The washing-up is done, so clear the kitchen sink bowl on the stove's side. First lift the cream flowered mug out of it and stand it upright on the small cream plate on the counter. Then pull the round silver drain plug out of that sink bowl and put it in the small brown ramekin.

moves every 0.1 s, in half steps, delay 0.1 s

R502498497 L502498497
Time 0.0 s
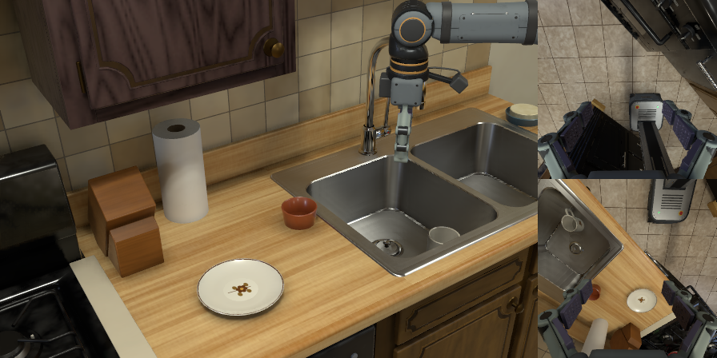C531 R553635509500600500476500403106e633581489 L461694361500600500524500597106e535665343

R502502497 L502504497
R502516497e495514497 L502516497e497514501
R504534497e495534497 L503534499e497534501
R504552497e496552500 L503552499e499550502
R503562499e496558503 L501562498e500554500
R501562498e496556503 L501564498e500554500
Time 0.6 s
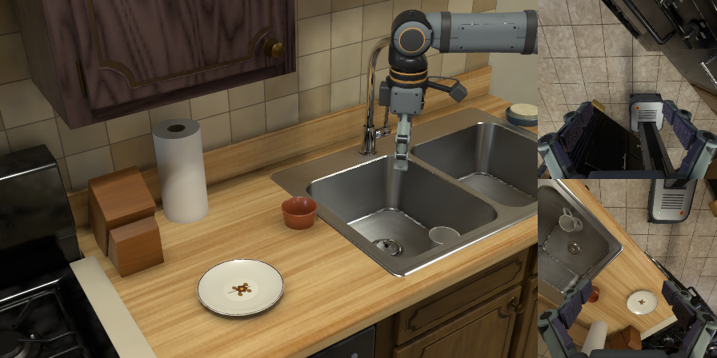C531 R553642509500600500476500403106e633589490 L461701361500600500524500597106e535672343

R502558497e496554500 L502558497e500552500
R503550495e495550497 L504552497e500552500
R503542495e494544494 L504542497e497548501
R504528497e493532492 L504530497e496536500
L501512498
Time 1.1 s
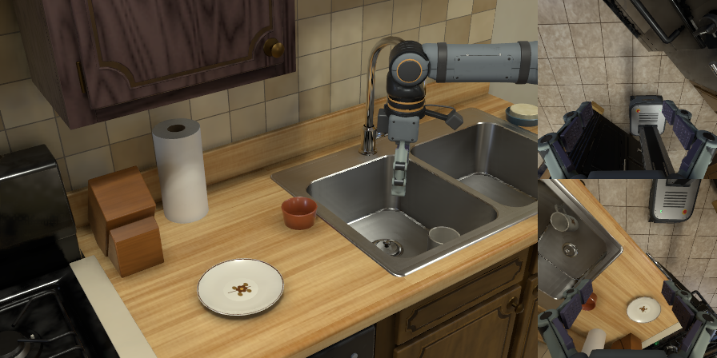C531 R553654509500600500476500403106e633600490 L461713361500600500524500597106e536684343

hold
hold
hold
R502498497
hold
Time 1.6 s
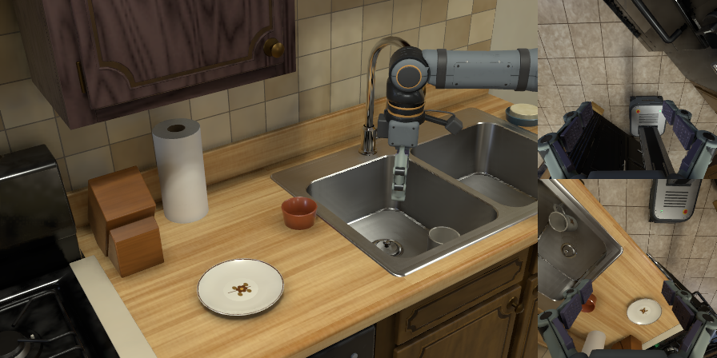C531 R553655509500600500476500403106e633601489 L461714361500600500524500597106e535684343

R503498499
R504496514503498502500
R505494540506494506500
R511490575512492511500
R519492609515488513500
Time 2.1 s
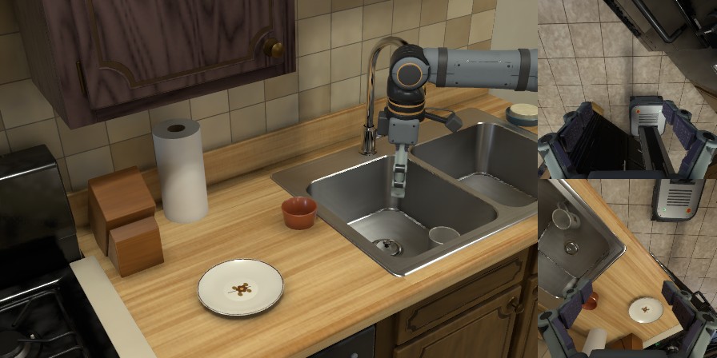C531 R554654515497600503479502402106e634604491 L461714361500600500524500597106e535684343

R531498641520488513500
R547510666524488511500
R563530682527490506500
R582556688526492499500
R598588681522494489500
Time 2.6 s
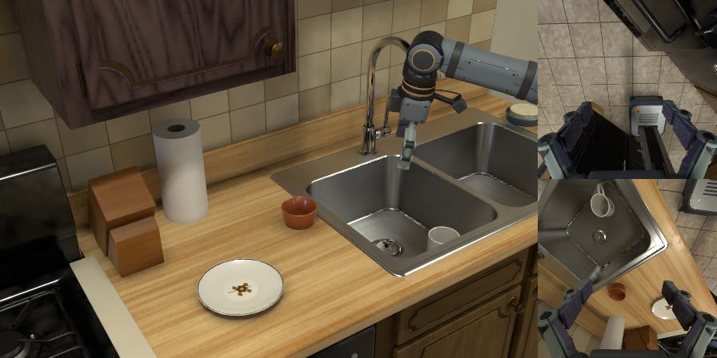C531 R564659551488598517487515402106e639624502 L461714361500600500524500597106e535684343

R609620662515494481500
R611650633508494473500e476636526
R608672597500492463500e468636516
R599684560494488458500
R585684525486486455500
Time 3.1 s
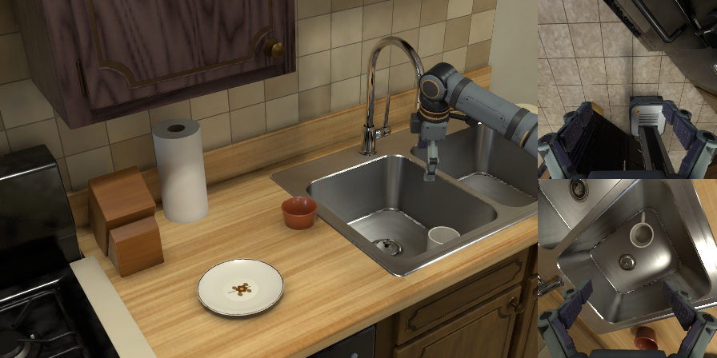C531 R586691580505598519497519402106e634652507 L461714361500600500524500597106e535684343

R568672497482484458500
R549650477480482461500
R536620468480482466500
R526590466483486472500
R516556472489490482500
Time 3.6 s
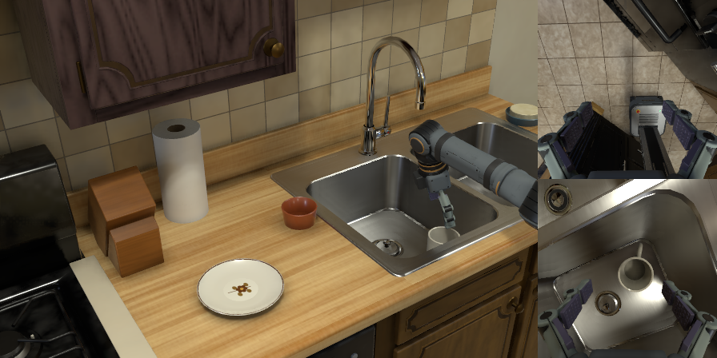C531 R597722577530595507513503401106e624670504 L461714361500600500524500597106e535684343

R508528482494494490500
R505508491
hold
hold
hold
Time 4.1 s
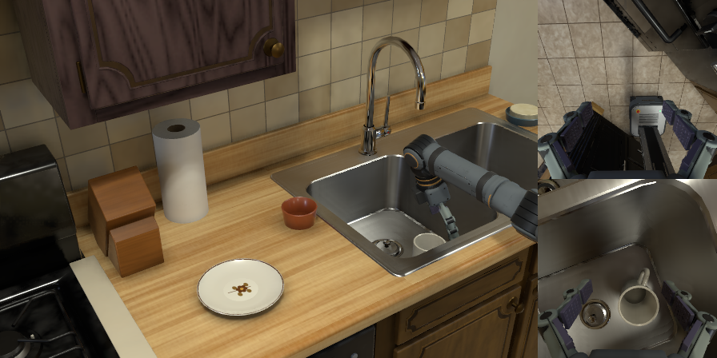C531 R597726576534594505516500401106e622673504 L461714361500600500524500597106e535685343

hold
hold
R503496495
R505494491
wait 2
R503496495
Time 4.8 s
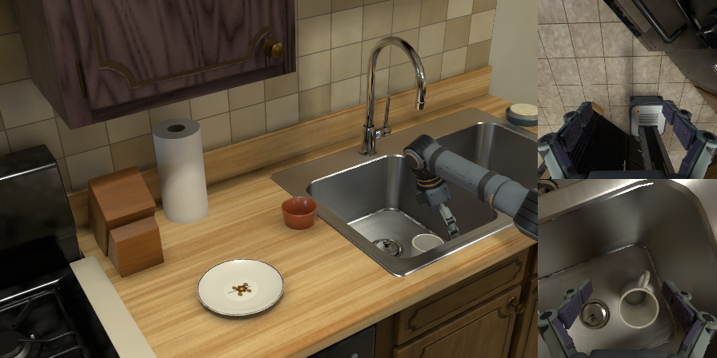C531 R598726575534594505516500401106e623672504 L461714361500600500524500597106e535684343

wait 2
R487496486500506500500
R471498474500512500500
R450504463500518500500
R444514457500518500500
R453532465500516500500
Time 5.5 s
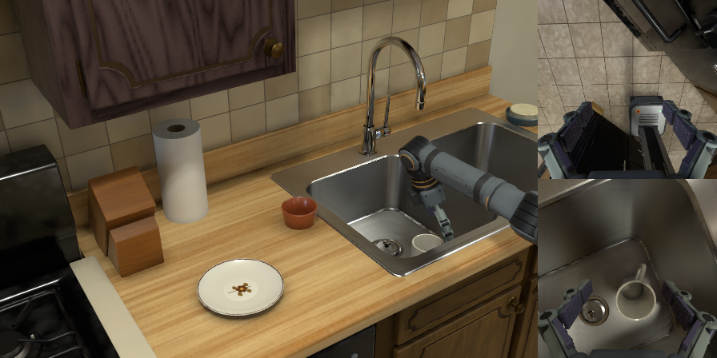C531 R592727571534594503508500400106e618675503 L461714361500600500524500597106e535684343

R471546474
R489552487
R497548494502502501500
R502538497
R502528497
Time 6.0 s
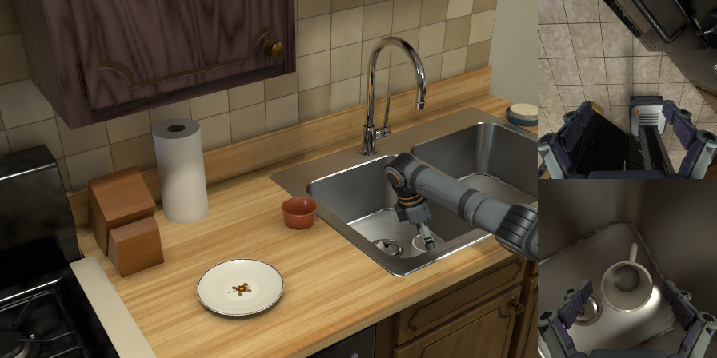C531 R586737568534594500502500400106e613680500 L461714361500600500524500597106e535685343

R502516497 L502498497
hold
hold
hold
hold
hold
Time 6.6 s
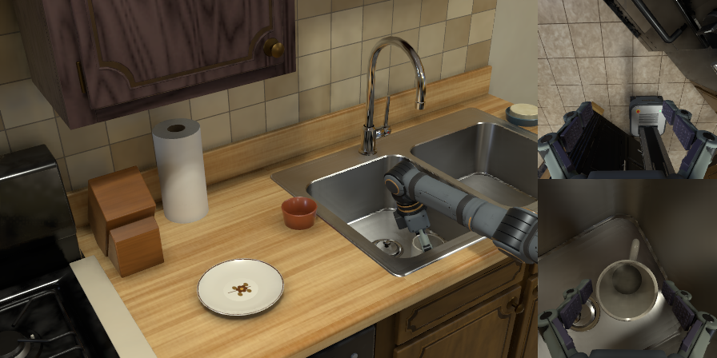C531 R586740568534594501502500400106e613680500 L461714361500600500524500597106e535685343

R503496495500500500460
R503496495500500500460
R502496497500500500460
R504496497500500500460
R502498497500500500468
hold
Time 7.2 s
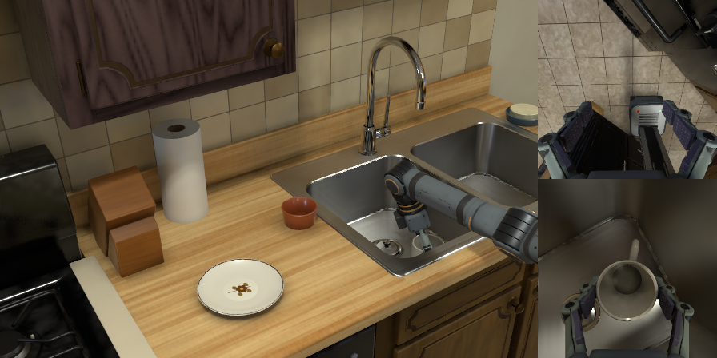C531 R586740568534594501502500400076e613680500 L461714361500600500524500597106e535685343

hold
hold
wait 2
R502474497500498500500
R497448498500496500500
R484414505500486500500
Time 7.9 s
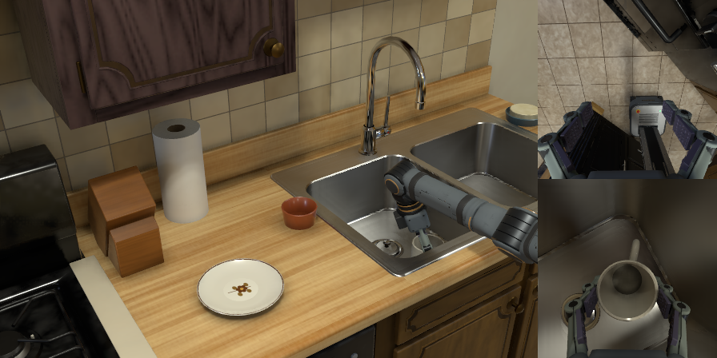C531 R586739568534594501503500400076e614680500 L461714361500600500524500597106e535685343

R466398508500474500500
R452398512500462500500
R444408514500456500500
R439420514500452500500
R436426512502452501500
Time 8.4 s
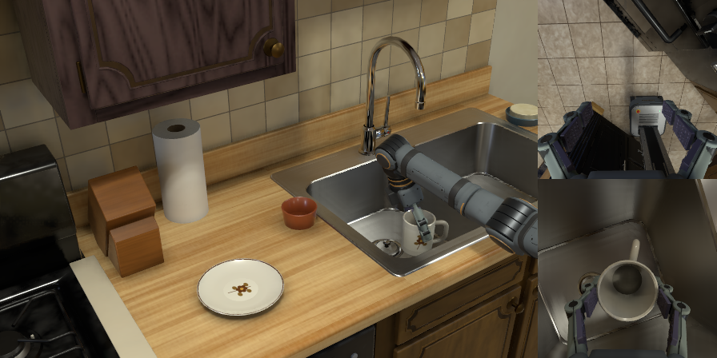C531 R577719571533594508526499403076e606674501 L461714361500600500524500597106e535685343

R433426508502452501500
R434426504502452501500
R430424498502452501500
R426422493502452501500
R423420486502452501500
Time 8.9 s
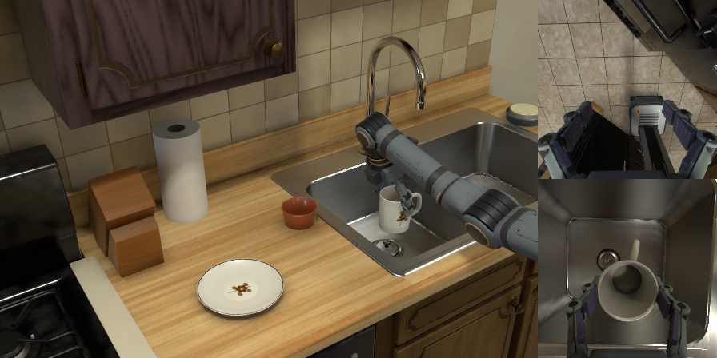C531 R562704573527594520559500419076e594668498 L461714361500600500524500597106e535685343

R419422477500452500500
R415424468500452500500
R412428460500452500500
R409434454502452501500
R407444445502452501500
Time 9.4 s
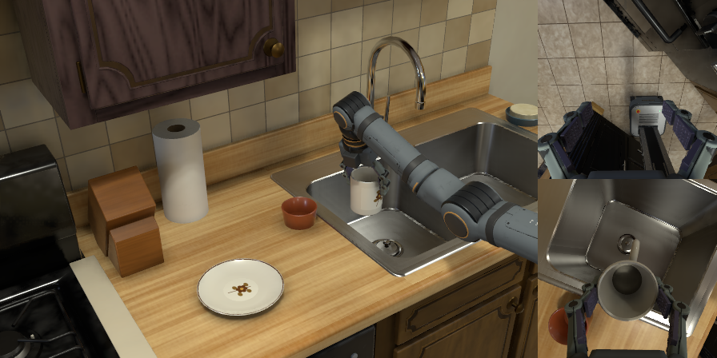C531 R543688568519594528584499446076e583661493 L461714361500600500524500597106e535685343

R404454439502452501500
R401462431500452500500
R399470423500452500500
R397476417500452500500
R398486408501452503500
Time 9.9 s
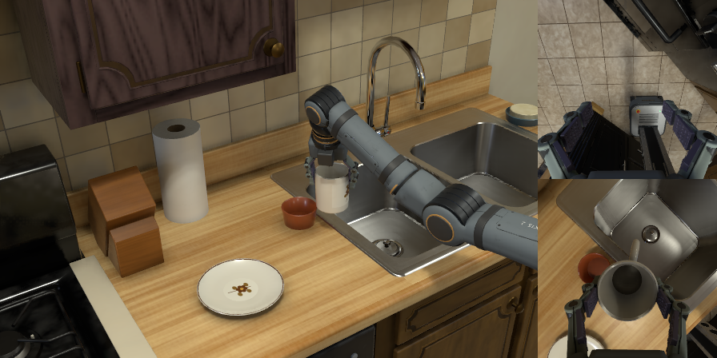C531 R521679554508594533598499480076e572659485 L461714361500600500524500597106e535685343

R400494405499452502500
R405502399499454502500
R407506395500454500500
R409512392500454500500
R412516391499454502500
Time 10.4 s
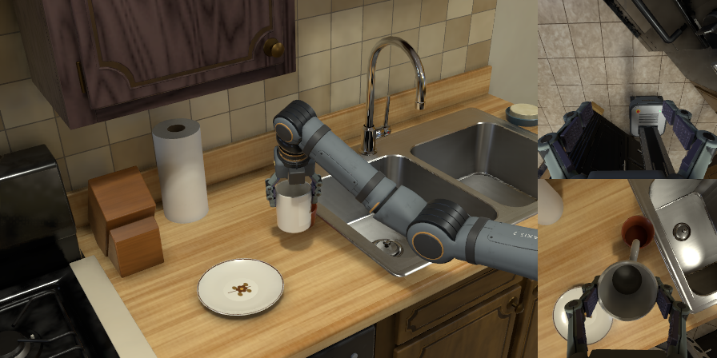C531 R499680533495594534599499516076e564662474 L461714361500600500524500597106e535685343

R417518391499456502500
R420520393499458502500
R430522404500464500500
R440524418500470500500
R455522441501480503500
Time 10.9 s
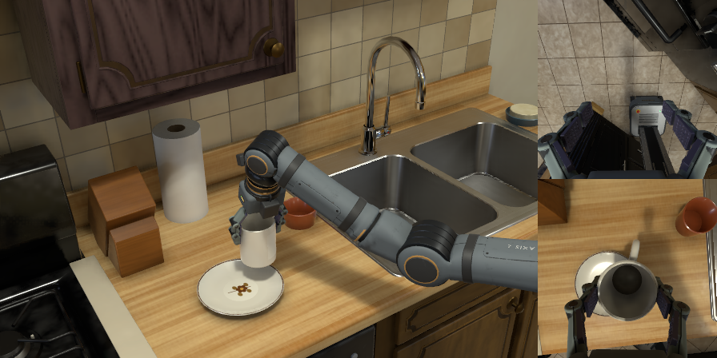C531 R481685511485594530589499546076e558663463 L461714361500600500524500597106e535685343

R470518460499488502500
R484510480
R496502491
hold
hold
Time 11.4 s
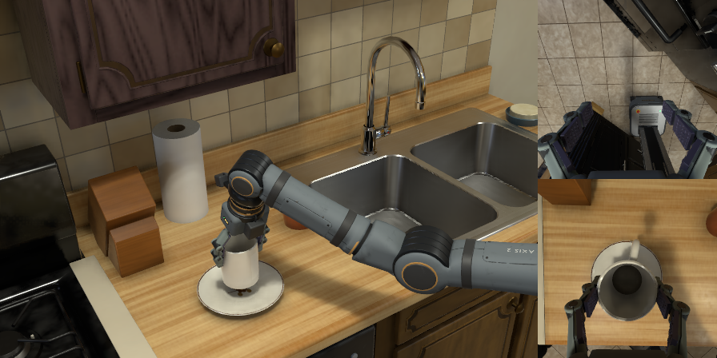C531 R475689504483594529585500552076e557663461 L461714361500600500524500597106e535685343

hold
hold
R504496497502500501500
R503504499
R501516503
R500528504
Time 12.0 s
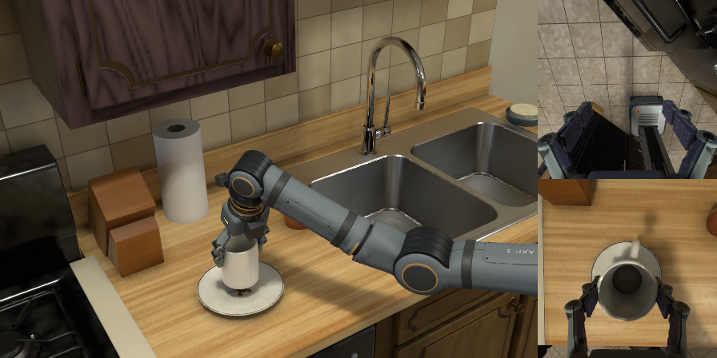C531 R475689504482594529585500552076e557663460 L461714361500600500524500597106e535685343

R501532503
R503528499
R504520497
R504510497
hold
